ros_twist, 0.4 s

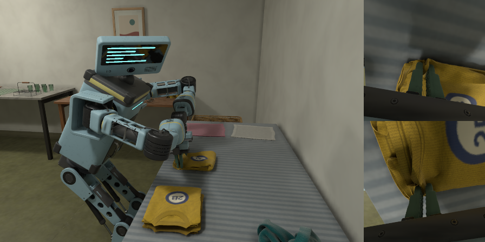R 398 -72 800, 12 0 -99, 99 1 12, 7. L 398 79 799, 13 0 -99, 99 0 13, 8. Base. Camera 599 -1235 1388, -15 95 -29, 99 16 -1

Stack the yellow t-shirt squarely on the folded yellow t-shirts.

right_twist: {linear: {x: 0.003, y: 0.001, z: 0.023}, angular: {x: 0.00, y: 0.00, z: 0.00}}
right_gripper: {position: 0.004}
left_twist: {linear: {x: 0.002, y: 0.000, z: 0.023}, angular: {x: 0.00, y: 0.00, z: 0.00}}
left_gripper: {position: 0.004}
cmd_vel: {linear: {x: 0.000, y: 0.000}, angular: {z: 0.000}}
